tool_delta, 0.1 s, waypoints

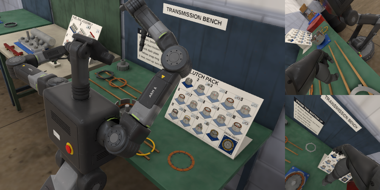R 44 441 1095, 0 100 0, 72 0 69, 96, tips 15 -12 123, 21 106 124, 4 106 125, -13 107 122, -28 104 102. L -354 772 1274, 2 100 -1, -67 2 75, 25, tips 15 -20 124, 15 -75 126, 6 -44 75, -10 -40 66, -22 -39 59. Base. Camera 1713, 1 55 84, 100 -2 0

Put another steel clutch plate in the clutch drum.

R500501500500500500500 L519599516499500500499t501501500i499500500m500501500l500500500 B499500500
